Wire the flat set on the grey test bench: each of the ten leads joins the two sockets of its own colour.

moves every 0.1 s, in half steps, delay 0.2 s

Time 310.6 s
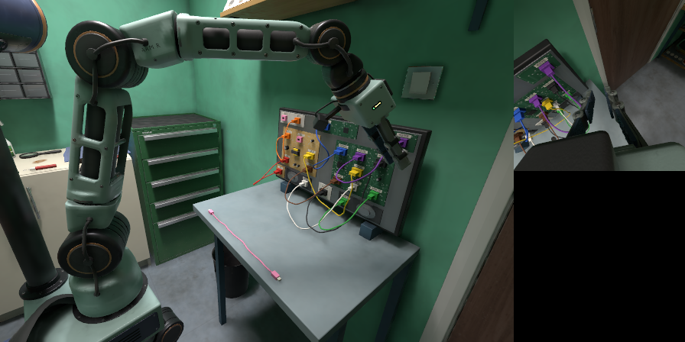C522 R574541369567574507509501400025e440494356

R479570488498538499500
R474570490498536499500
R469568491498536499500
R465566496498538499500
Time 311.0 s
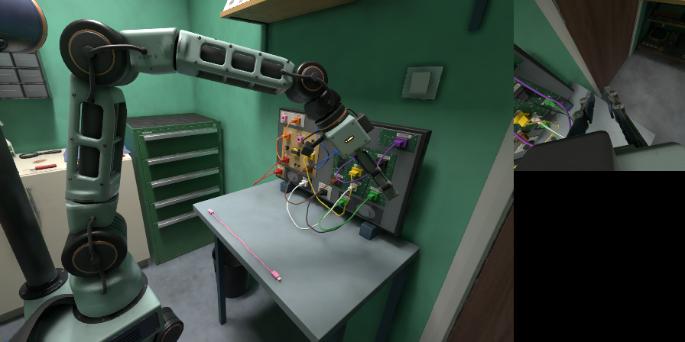C522 R569559366567573485479499402025e437493359

R460566498499538497500
R455564500499538497500
R449562500498538499500
R444558502498538499500
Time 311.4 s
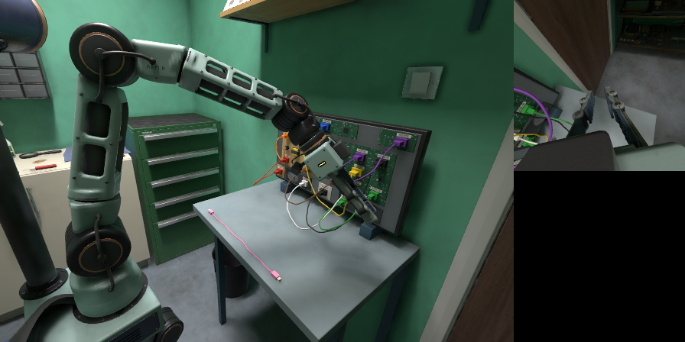C522 R561572365562572469456499410025e438494363

R437558504499538497500
R431556506499536497500
R421554506498536499500
R414552508498534499500
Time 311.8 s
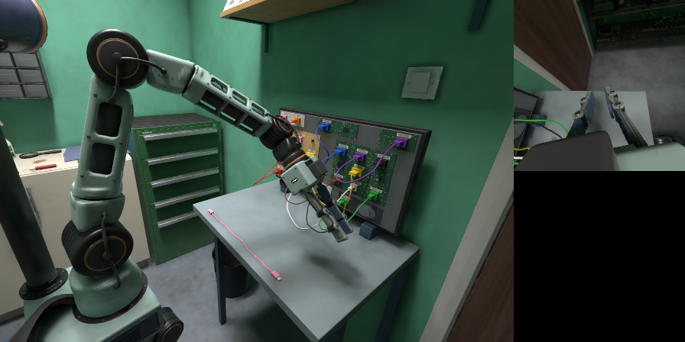C522 R547584366553570452433499426025e439495369

R409546509500522500500
R407544510500510500500
R409538509
R419536510
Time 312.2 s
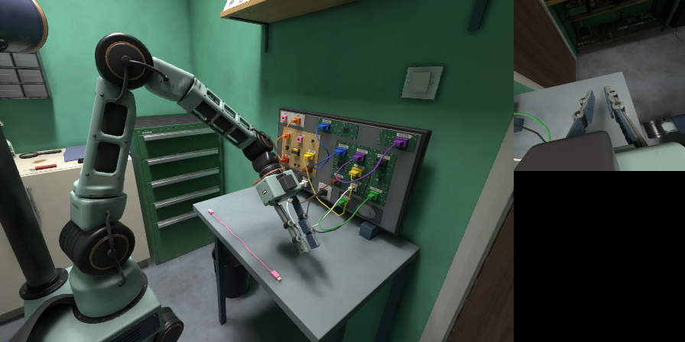C522 R527595368545569443422500438025e436495371

R438530511
R459524512
R482512508
R497504503
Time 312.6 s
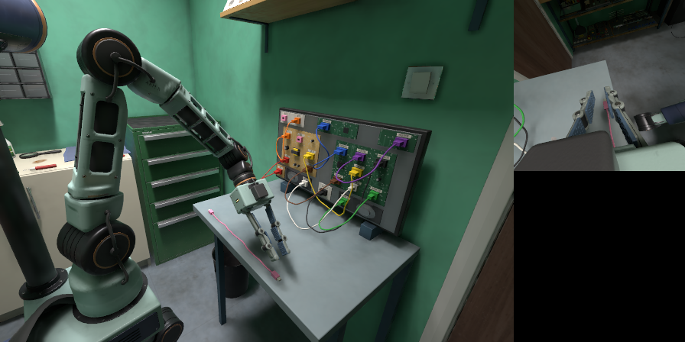C522 R513602371545569443422499438025e432494370

hold
R500500500
hold
R500500500
hold
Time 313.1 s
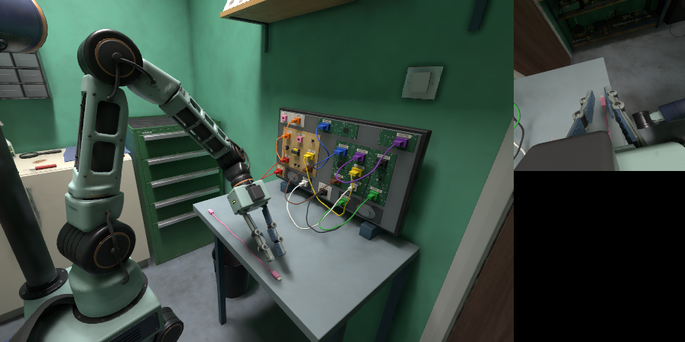C522 R513602371544569443421499438025e432494370

hold
R500522500500502500500
R500542500503504499500
R502550501503504499500
R500548500502504501500
R500542500
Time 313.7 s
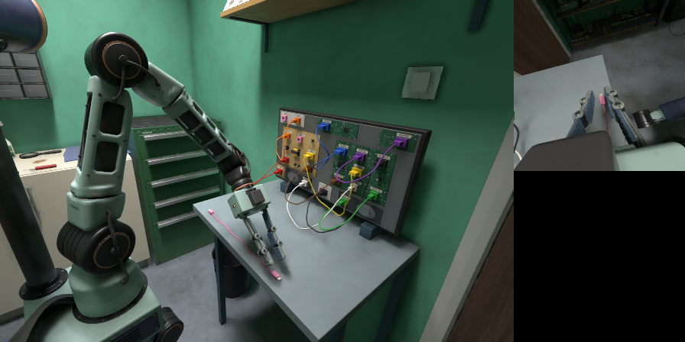C522 R513608371543570443420500440025e436496376

R498530499
R498514499
hold
hold
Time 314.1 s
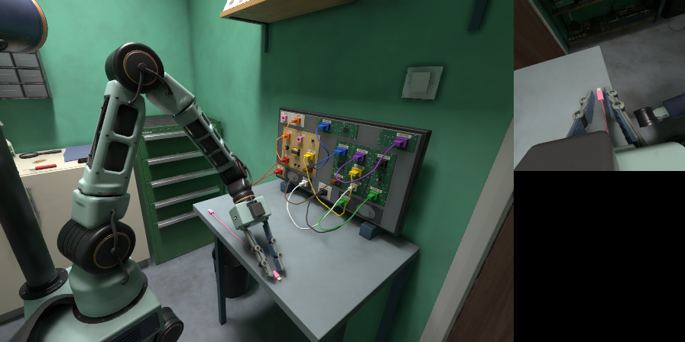C522 R513616371542570442419500441025e439498381

R502500501500500500475
hold
hold
hold
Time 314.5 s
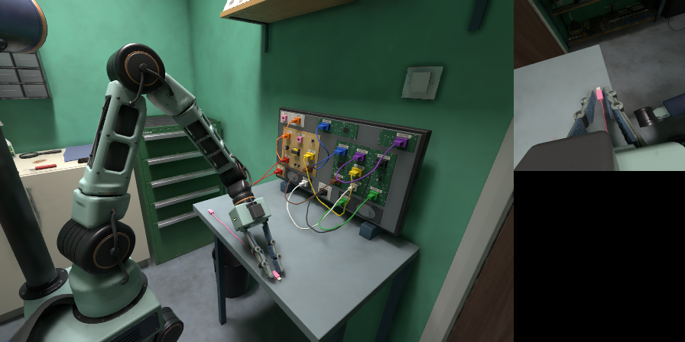C522 R513616371542570442419500441013e439498381

hold
hold
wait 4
R504472512
R512444526500498500500
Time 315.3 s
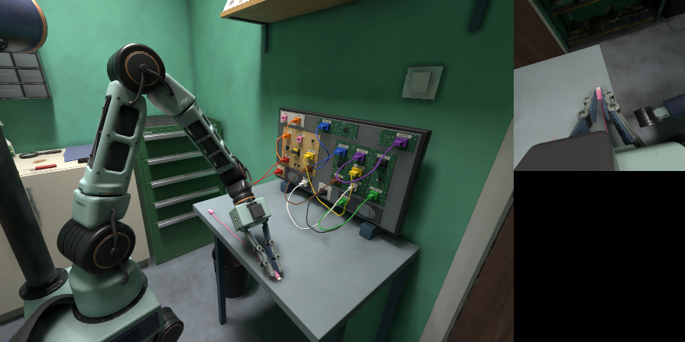C522 R513616371542570442419500441012e439498381

R524432545500496500500
R539432562500492500500
R546434571500488500500
R550440572501484498500
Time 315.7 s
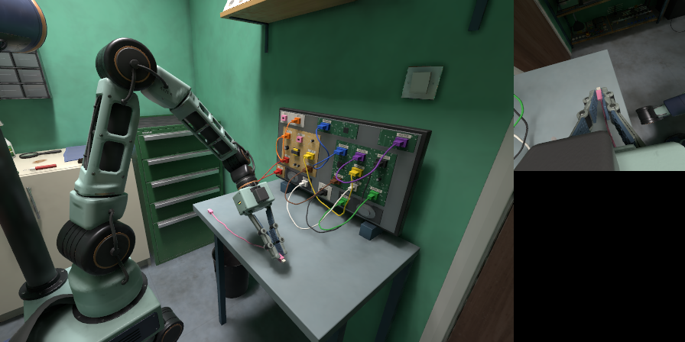C522 R518602381544570444421500438012e436496377

R555442576501478498500
R555446574498472499500
R552448573500468500500
R545448573501466498500
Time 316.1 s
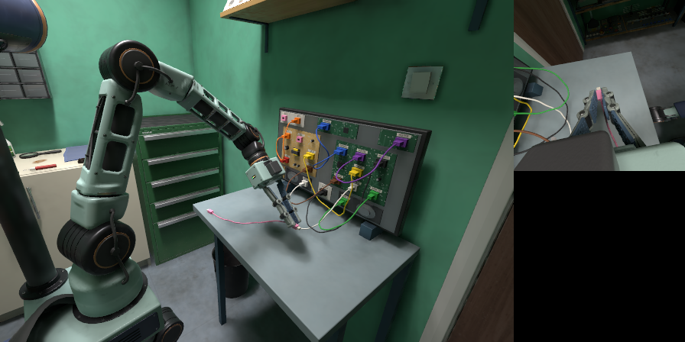C522 R530589397552570452432500427012e437497379

R532454568501464498500
R521460563501462498500
R512462558501464498500
R508464559500464500500
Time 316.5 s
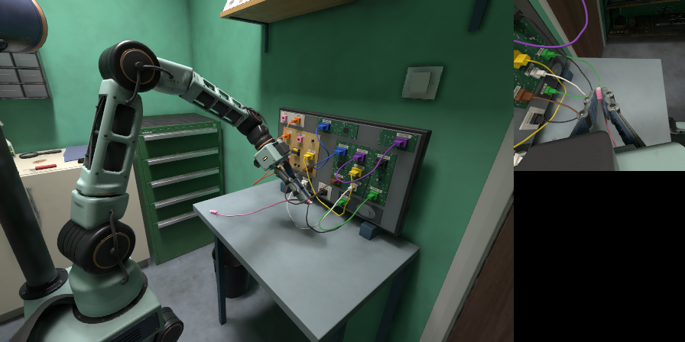C522 R537579412563570467454500411012e436497377

R506466558500464500500
R503468555502464501500
R495468552502464501500
R492468550501464498500
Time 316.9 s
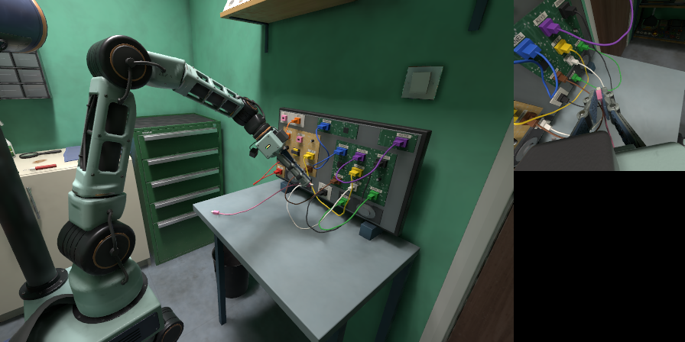C522 R539571424570570485479500402012e434495373

R489468551501462498500
R488470549500464500500
R489470547502464501500
R488470549502464501500
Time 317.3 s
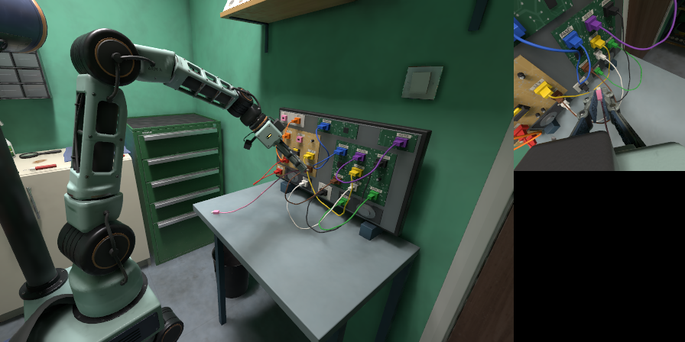C522 R536564435572570505507500400012e431493368

R488472549500464500500
R490476550500464500500
R491478548500464500500
R492478548500464500500
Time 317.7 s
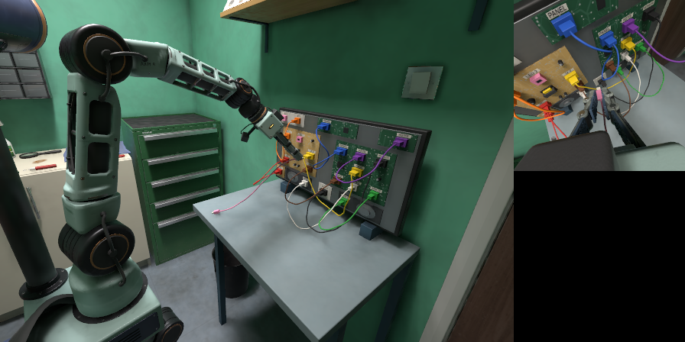C522 R534558446567570524534500406012e430493365

R499478555502466501500
R507480560502472501500
R514484559500482500500
R514490552500490500500
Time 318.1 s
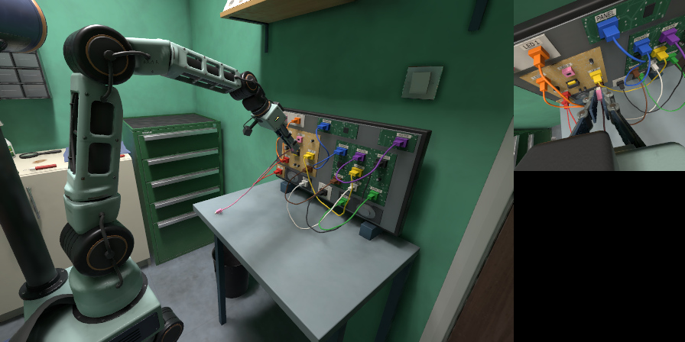C522 R534553458559570540555501417012e433493367

R505496543
R496498533
R488498527
R485500522
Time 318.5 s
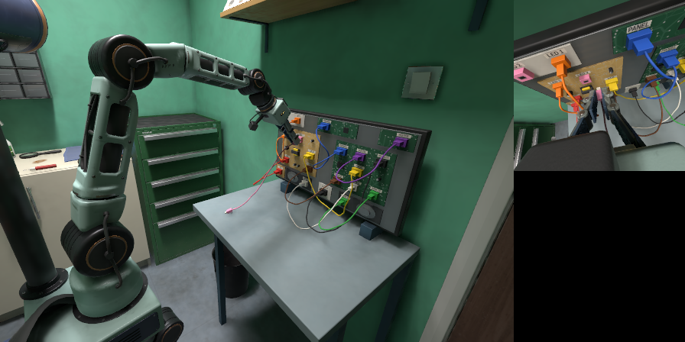C522 R535552468557570543559501419012e437496373

R487500517
R491500512
R495500507
hold
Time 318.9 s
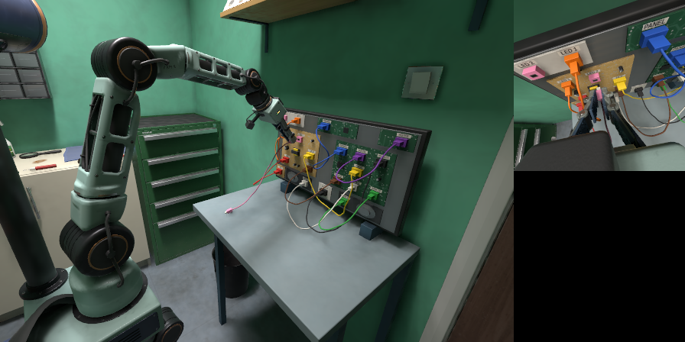C522 R532552472558570543559501419012e437496374

hold
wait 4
R506500507501500498500
R513500511501500496500
R516500515
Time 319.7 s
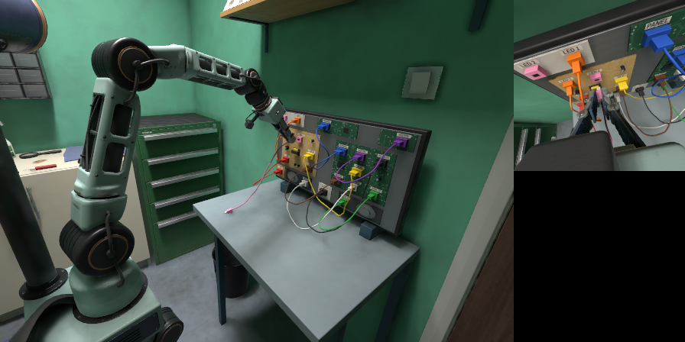C522 R532552472558570543559501419012e437496375

R517498513503498499500
R515498510
R514500509
hold
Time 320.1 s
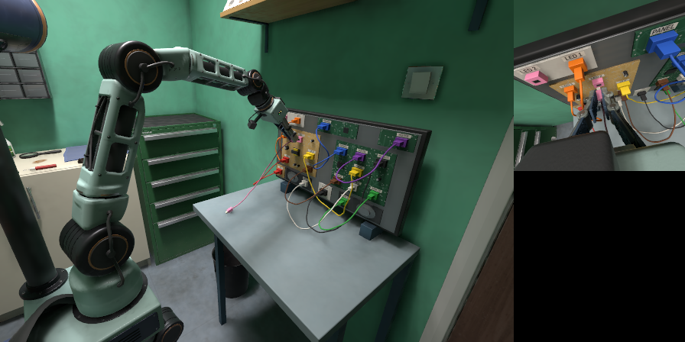C522 R536552475558568544559501419012e439497377

hold
hold
hold
R511498511
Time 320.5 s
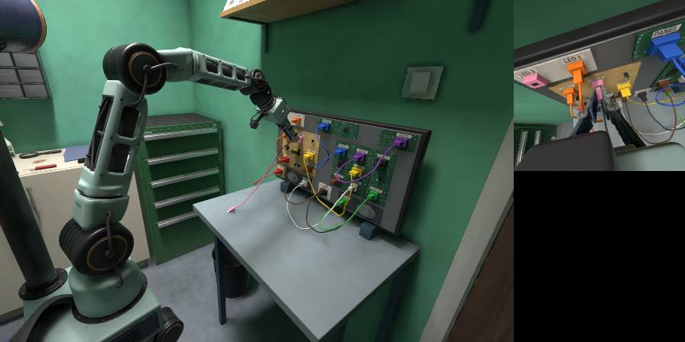C522 R536552475558569543559501420012e440498378

R517498513
R522498517
R526498521
hold
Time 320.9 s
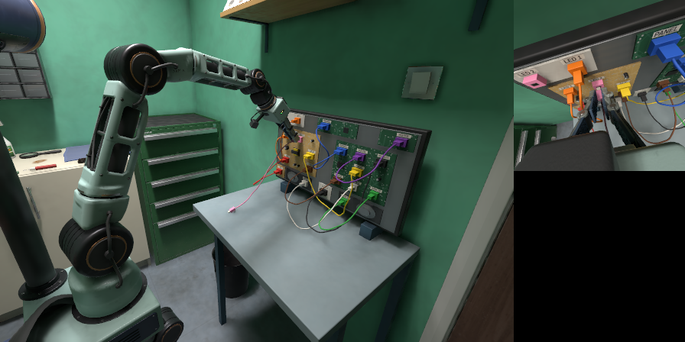C522 R536552475557570543559501420012e441498379

hold
R518502515
R511504511
R508504507
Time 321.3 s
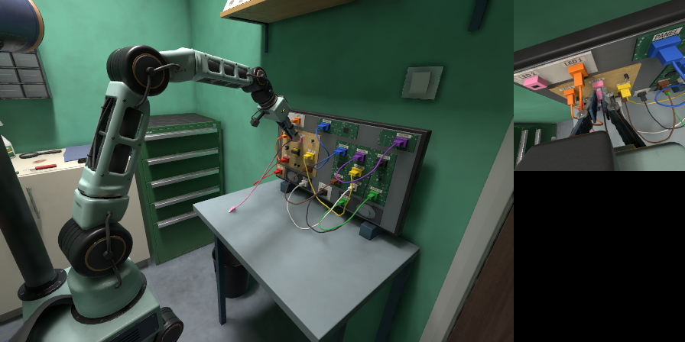C522 R537551475557571542559501419012e441498379

R504504506
R503502503
hold
hold
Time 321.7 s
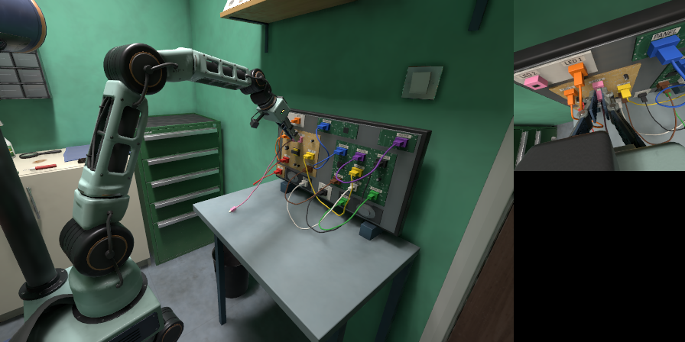C522 R537551475558569544559501419012e440498378

R508502507
R513502511
R518502515
R521502519
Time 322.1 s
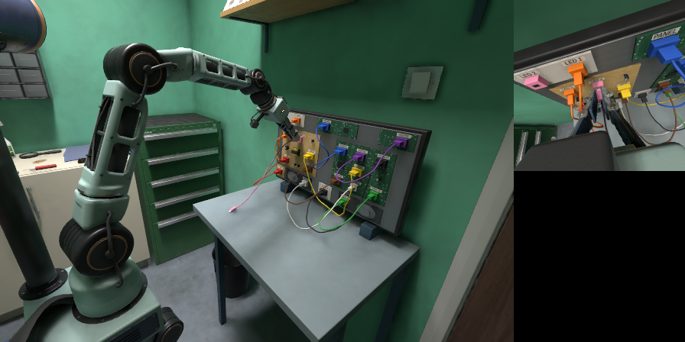C522 R537551475558569543559501419012e441498378

R526502521
R529504524
R529504524
R516512519
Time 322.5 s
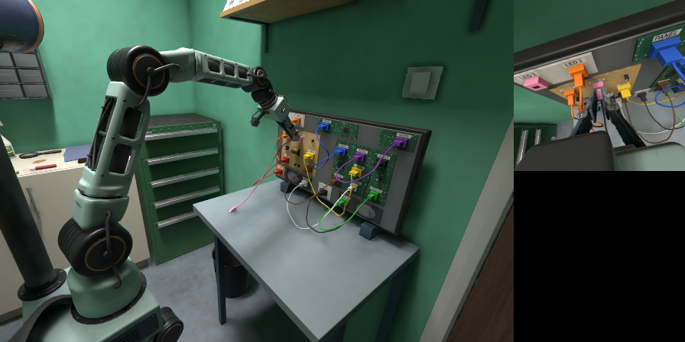C522 R538550476558570543559501419013e442499380

R503508508
R496508500
R491508496
R485508494
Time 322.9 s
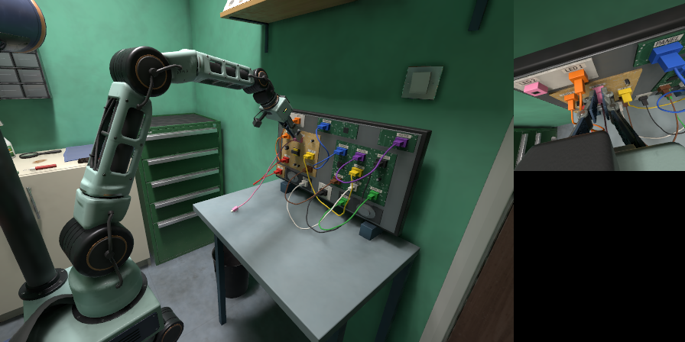C522 R539550477559568544559501419012e441498379

hold
hold
R489508496
hold
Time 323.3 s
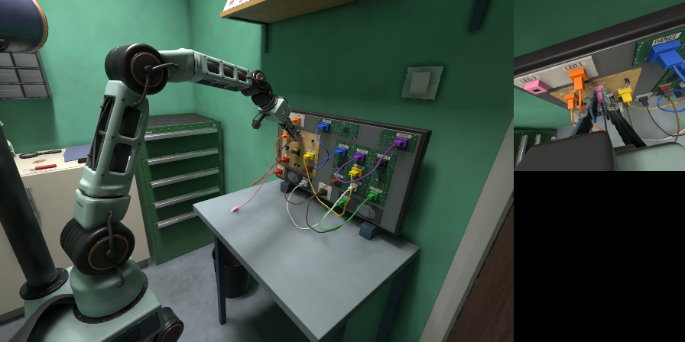C522 R538551476559567545559501419012e440498378

R500502500
hold
hold
R505500504
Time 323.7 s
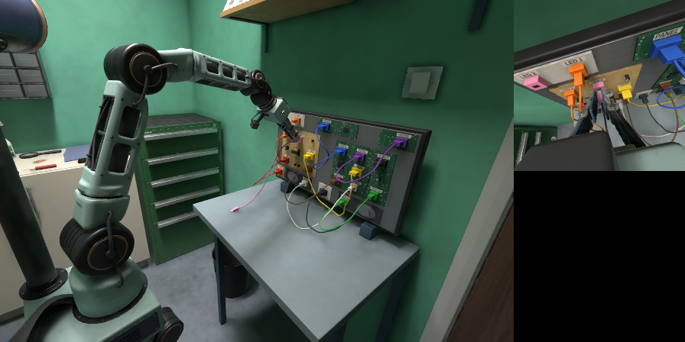C522 R537551476558568544559501420012e440498378

R510500508
R515500510
R522500515
R525500518
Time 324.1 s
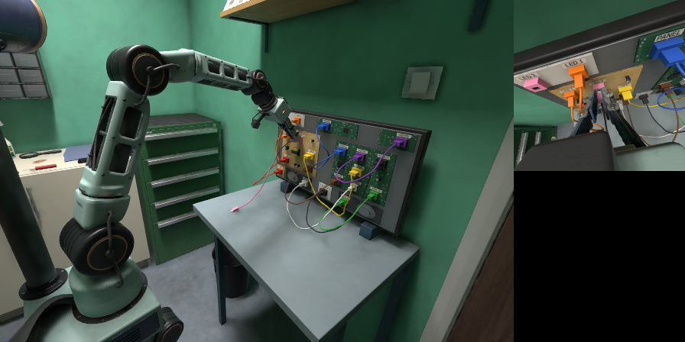C522 R538551476558569544560501420012e441499379

R528500521
hold
R523504517
R512506509
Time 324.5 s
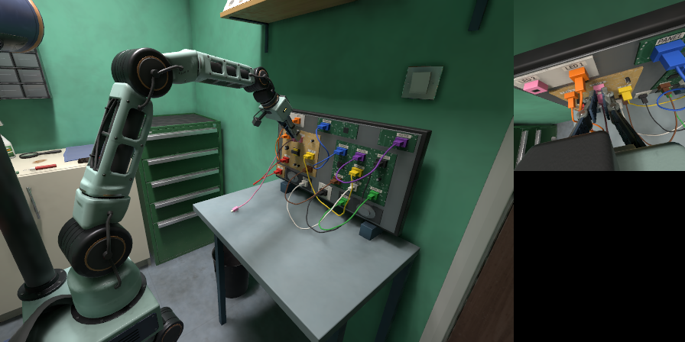C522 R538551477557570543559501420013e443500381

R502508501
R493508495
R486506491
hold
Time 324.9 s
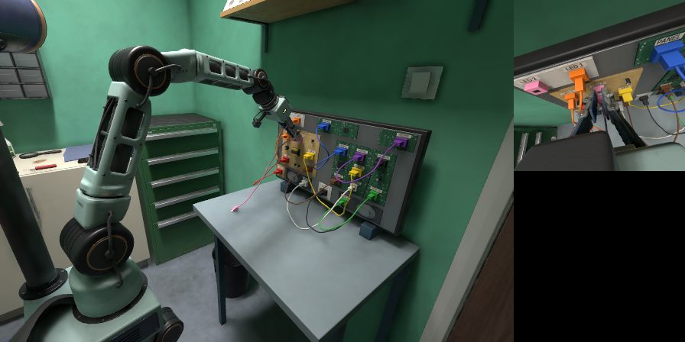C522 R538551477558568544559501420012e441498379

R495498496
hold
hold
hold
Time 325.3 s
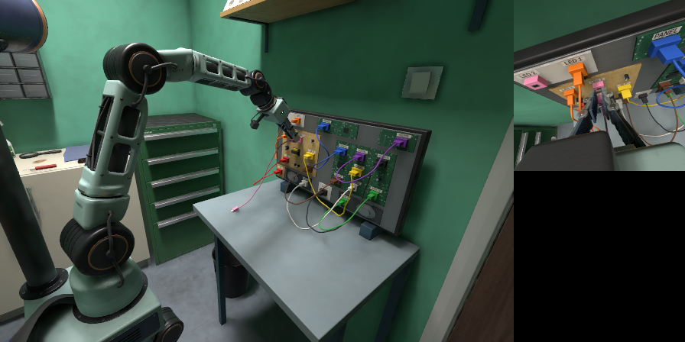C522 R537551475558568544559501420012e440498378

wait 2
R498500499
R496500499
R491500495
R490500492
R488500491
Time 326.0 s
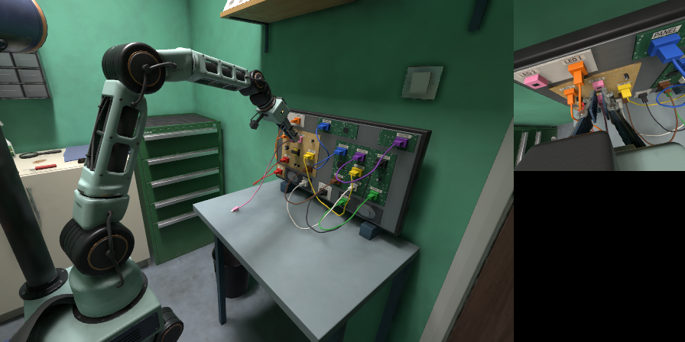C522 R536552475558568544559501420012e439497377

R486502491
R485500490
R485498490
R491500495
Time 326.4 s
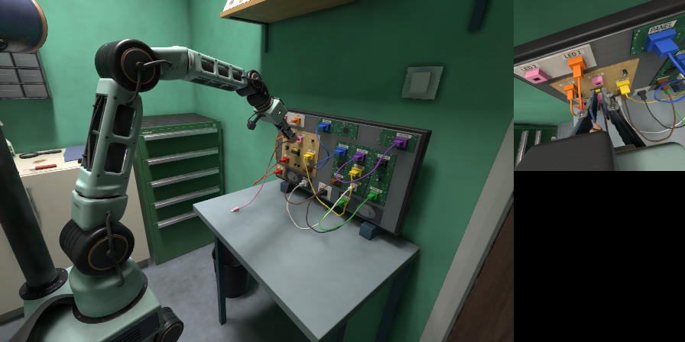C522 R533552473558568544559501420012e437496374

hold
hold
hold
hold
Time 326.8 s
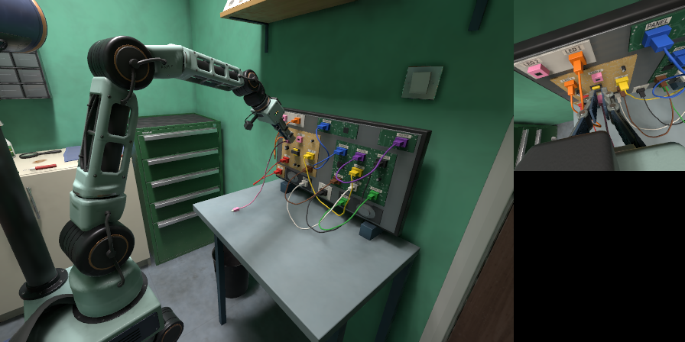C522 R532552472558568544559501420012e436496374

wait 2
R504504478500504500500
R508510456500508500500
R512514438500516500500
R518520430497524501500
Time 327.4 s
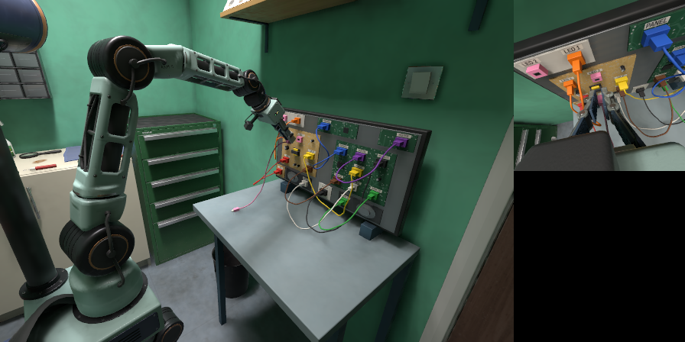C522 R532552469559568543558501418012e434495371

R517524425497530501500
R514526424499534502500
R509526426499536502500
R505528429497538501500
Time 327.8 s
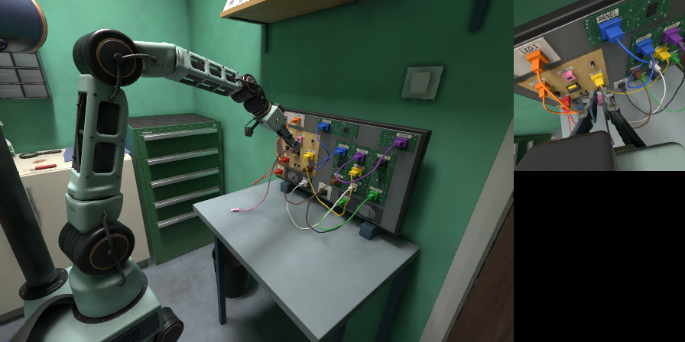C522 R536557453566569531542501409012e431493368

R503528430497538501500
R500528432500538500500
R494530436500538500500
R492532437497538501500
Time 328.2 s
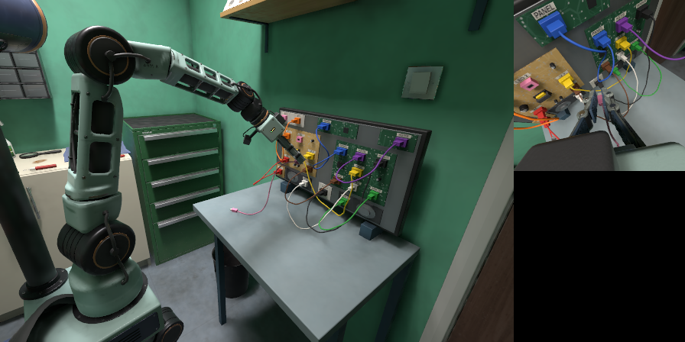C522 R537563438571569512515501401012e430493367

R488532440497536501500
R488532440499538502500
R485534443499538502500
R483536442500536500500
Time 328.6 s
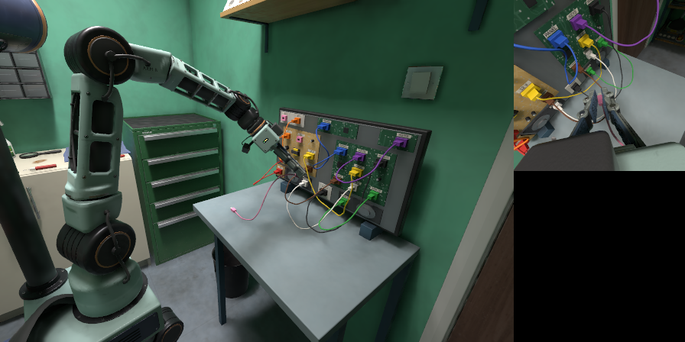C522 R534571423571570489484501401012e430493369

R481534444500536500500
R477536442499538502500
R476540444499538502500
R475542441498536499500
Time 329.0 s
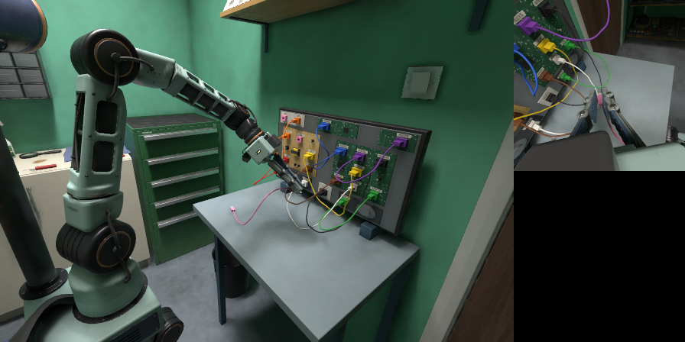C522 R531578412566570472460501408012e431494372

R473544441498536499500
R472544443500536500500
R472546443499534502500
R472548443499532502500
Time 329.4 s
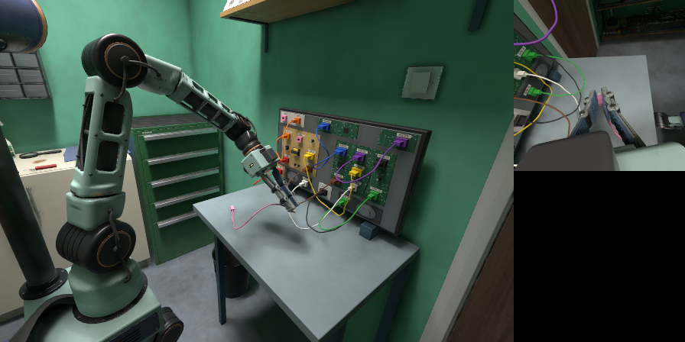C522 R525587399556570455437501423012e433496376

R473550441500528500500
R474550443500520500500
R474550443500510500500
R476550446
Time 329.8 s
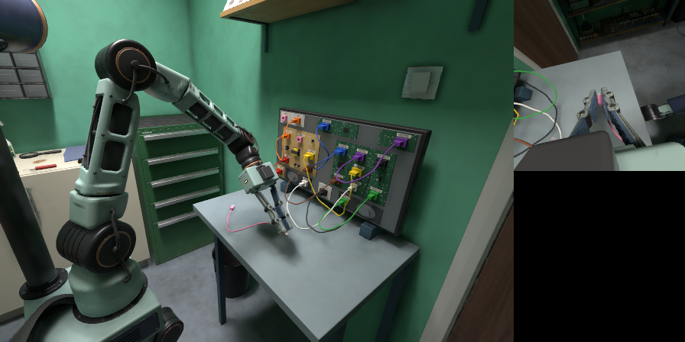C522 R519598386544570444421501439012e435497379

R479550449
R483550455
R488542470
R494530483
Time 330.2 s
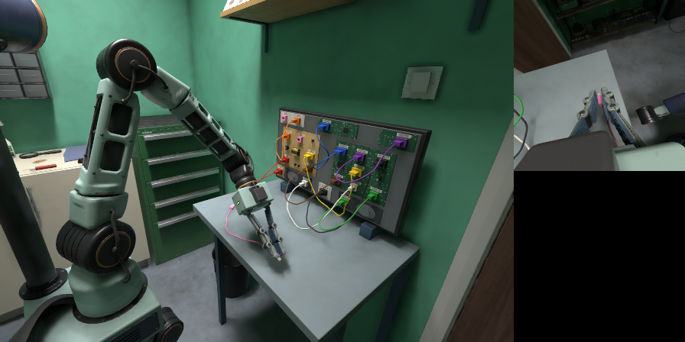C522 R514609375543570442420501441012e436497379

R497516492
hold
hold
hold
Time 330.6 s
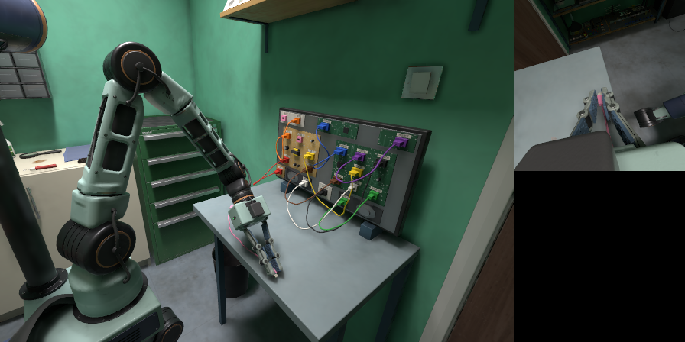C522 R513615371543570442420500441012e437498380

hold
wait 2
R500500500500500500513
hold
hold
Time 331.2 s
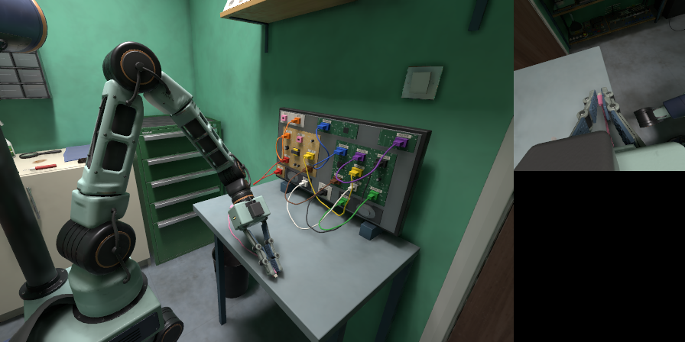C522 R513614371543570443420500441015e437498380

hold
R500492500
R500480500
R500470500
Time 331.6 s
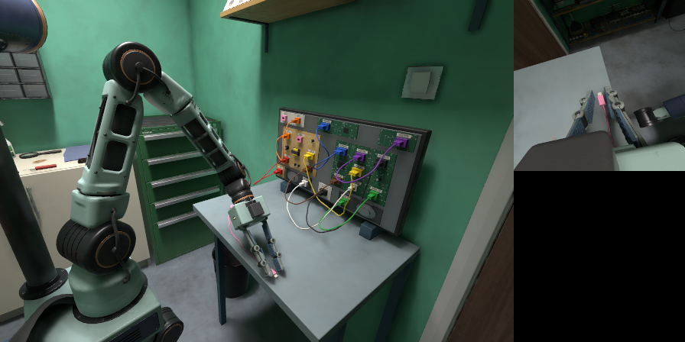C522 R513614371543570443420500441025e437498380

R500464500
R500468500
R500478500
R500488500
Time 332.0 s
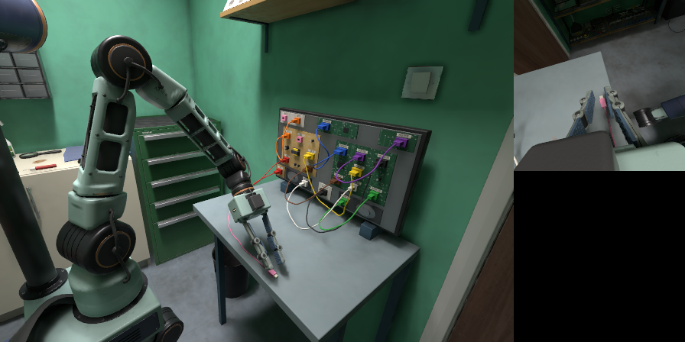C522 R513607371543570443420501441025e434495374

hold
hold
hold
hold
hold
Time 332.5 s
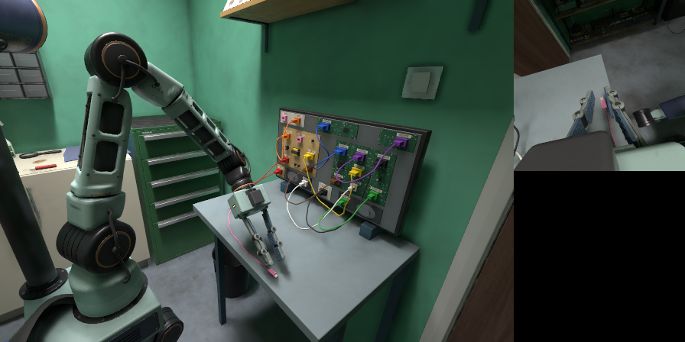C522 R513605371543570443420500441025e433495373

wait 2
R496508505500498500500
R493516508500496500500
R492522510500494500500
R493526508500494500500
R496530505500494500500
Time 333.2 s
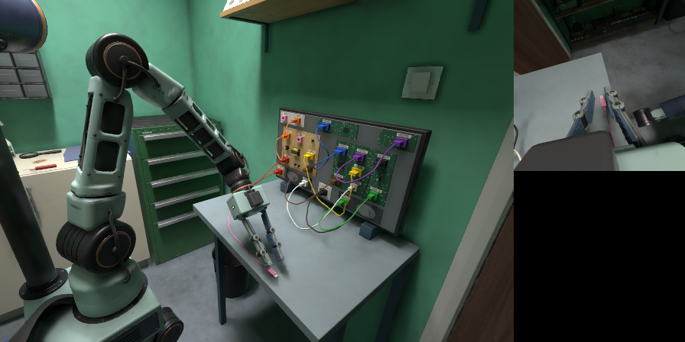C522 R512608372544570443421500439025e434495375

R497530503499494502500
R497524501
R500518500500498500500
R500510500
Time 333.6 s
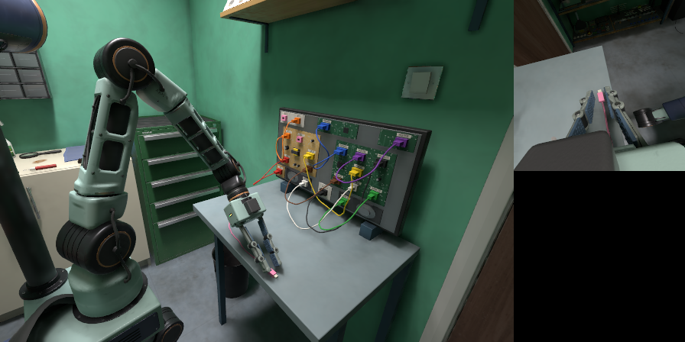C522 R511614373546570445423500436025e435497379

hold
R500500500
R500500500502500501475
hold
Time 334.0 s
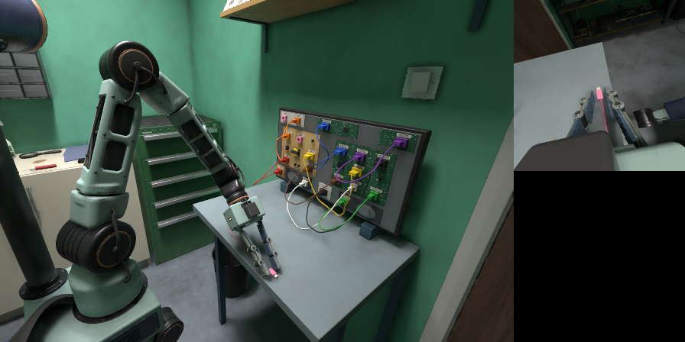C522 R511616373546570445424500435025e436497380

R500500500500500500500
hold
hold
hold
